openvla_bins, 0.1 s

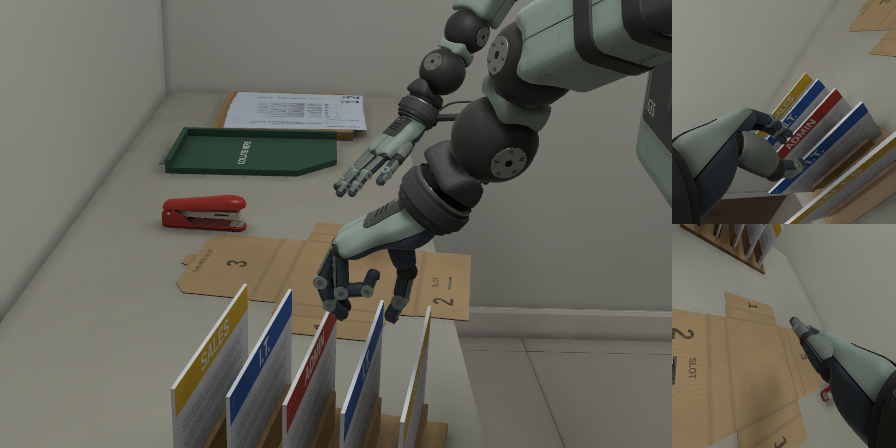R 87 -45 1314, 1 94 33, -85 18 -49, 25, tips 46 87 63, 22 120 81, 4 129 85, -15 122 81. L 29 77 795, -4 92 39, 98 12 -17, 32, tips 13 -17 104, 20 -62 106, 5 -62 105, -9 -34 56. Base. Camera 579, 3 -92 -38

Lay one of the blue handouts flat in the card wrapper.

128 128 128 128 128 128 78 128 128 128 128 128 128 128 128 128 128 128 128 129 137 132 128 128 128 103 128 128 128 128 128 128 128 128 128 128 128 128 128 128 128
